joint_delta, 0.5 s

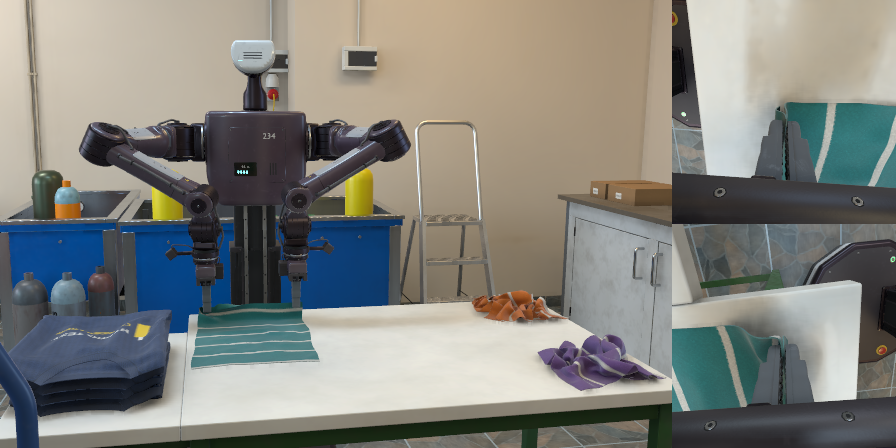R joints 94 37 -123 118 -61 -9 77, 351 -146 842, -4 1 -100, -100 0 4, 3. L joints 96 24 -122 114 -61 -5 86, 358 86 847, -4 0 -100, 100 0 -4, 3. Torso joints 756. Base. Camera 2176 -100 1349, -97 16 -16, 16 99 0

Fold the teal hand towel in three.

R500498501498499501501501 L499499500497500501498501 B500500500
